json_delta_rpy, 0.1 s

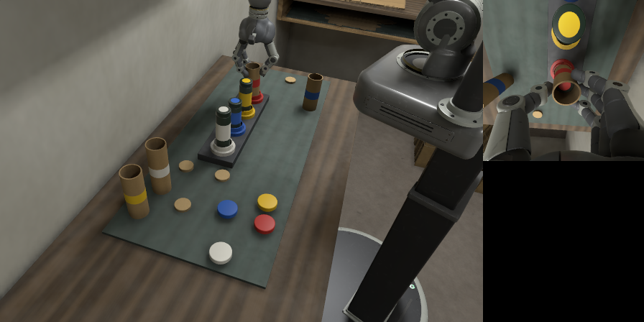R 571 6 151, 0 0 -100, 90 44 0, 43, tips 0 -30 175, 30 22 176, 0 37 179, -30 20 176. Base. Camera -109 875 720, 47 -58 -67, -75 -67 5

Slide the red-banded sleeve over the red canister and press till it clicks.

{"arm": {"position": {"x": -1.2, "y": -0.4, "z": -4.5}, "rotation": {"roll": 0.3, "pitch": -0.4, "yaw": 0.1}, "grip": 0.18}}
